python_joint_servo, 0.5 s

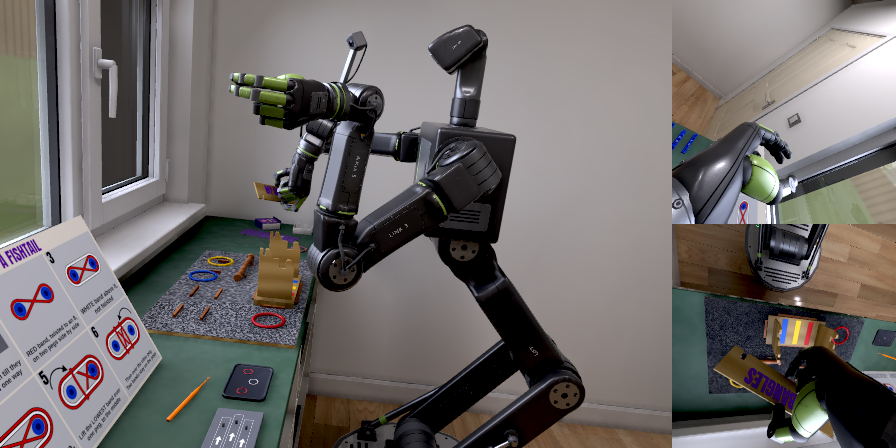R joints 86 29 -78 118 69 -101 -62, 453 -102 242, 77 -34 -54, -39 42 -82, 25, tips 17 19 107, 17 72 108, 6 45 63, -10 43 56, -22 42 50. L joints 49 16 13 136 -20 -99 96, 456 422 517, 100 6 6, 5 -99 13, 23, tips 15 -28 124, 24 -66 125, 7 -66 125, -10 -40 66, -21 -39 60. Torso joints 377. Base. Camera 285 1239 515, 1 -97 -24, -99 -3 10
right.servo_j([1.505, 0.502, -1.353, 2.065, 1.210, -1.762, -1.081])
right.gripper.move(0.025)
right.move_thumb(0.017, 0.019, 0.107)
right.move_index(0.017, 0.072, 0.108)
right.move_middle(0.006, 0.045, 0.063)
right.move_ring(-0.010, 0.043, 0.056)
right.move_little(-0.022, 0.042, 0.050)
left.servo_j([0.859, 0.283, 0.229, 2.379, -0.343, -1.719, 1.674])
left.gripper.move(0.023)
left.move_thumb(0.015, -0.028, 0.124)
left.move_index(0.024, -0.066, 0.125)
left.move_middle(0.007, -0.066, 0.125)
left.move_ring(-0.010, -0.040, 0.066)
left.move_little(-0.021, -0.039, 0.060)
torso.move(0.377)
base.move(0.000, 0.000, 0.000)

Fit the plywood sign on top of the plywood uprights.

right.servo_j([1.588, 0.288, -1.636, 2.150, 0.873, -1.787, -1.080])
right.gripper.move(0.010)
right.move_thumb(0.017, 0.025, 0.105)
right.move_index(0.018, 0.064, 0.105)
right.move_little(-0.021, 0.042, 0.050)
left.servo_j([0.866, 0.285, 0.227, 2.376, -0.342, -1.724, 1.672])
left.move_middle(0.007, -0.067, 0.125)
left.move_little(-0.022, -0.039, 0.060)
torso.move(0.376)
